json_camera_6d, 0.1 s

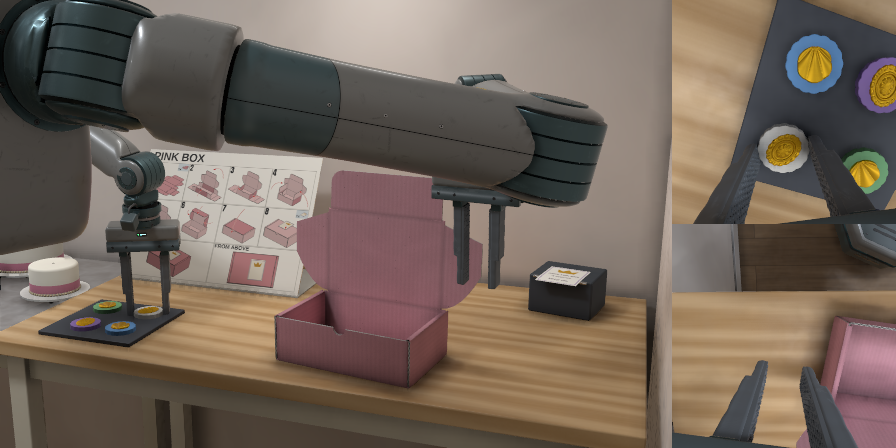R 209 77 1219, 4 96 29, -88 -11 47, 36. L -353 157 1563, -1 95 30, -99 3 -11, 54. Base. Camera 529, 0 -97 -23
{"right": {"position": [0.209, 0.077, 1.219], "rotation": [-0.482, 0.270, -0.833, -0.875, -0.108, 0.471], "gripper": 0.036}, "left": {"position": [-0.353, 0.157, 1.563], "rotation": [0.112, 0.297, -0.948, -0.994, 0.027, -0.108], "gripper": 0.054}, "base": [0.000, 0.000, 0.000]}

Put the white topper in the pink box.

{"right": {"position": [0.209, 0.077, 1.219], "rotation": [-0.482, 0.270, -0.833, -0.875, -0.109, 0.471], "gripper": 0.036}, "left": {"position": [-0.353, 0.157, 1.563], "rotation": [0.112, 0.296, -0.948, -0.994, 0.027, -0.109], "gripper": 0.051}, "base": [0.000, 0.000, 0.000]}
